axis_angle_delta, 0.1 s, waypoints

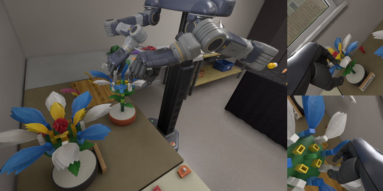R 474 67 282, 6 -30 -95, 97 25 -2, 10, tips 15 29 125, 15 65 126, 7 43 71, -10 40 65, -21 39 57. L 523 379 405, 31 -15 -94, -84 41 -35, 19, tips 15 -23 125, 15 -71 126, 7 -44 75, -10 -40 66, -21 -39 59. Base. Camera 737 711 625, -48 -67 -57, -84 53 9

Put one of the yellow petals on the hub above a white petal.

right position: 1.0 0.4 0.9; rotation: 0.12 0.26 -0.96 0.7; gripper: 0.9; thumb: 0.0 0.0 0.0; index: 0.0 -0.2 0.0; middle: 0.0 0.0 0.1; ring: 0.0 0.0 0.1; little: 0.1 0.0 0.1
left position: 0.0 0.1 0.0; rotation: -0.50 0.38 -0.78 0.4; gripper: 1.9; thumb: 0.0 0.0 0.0; index: 0.0 0.0 0.0; middle: 0.0 0.0 0.0; ring: 0.0 -0.1 0.0; little: 0.0 0.0 0.0
base: 0.0 0.0 0.0
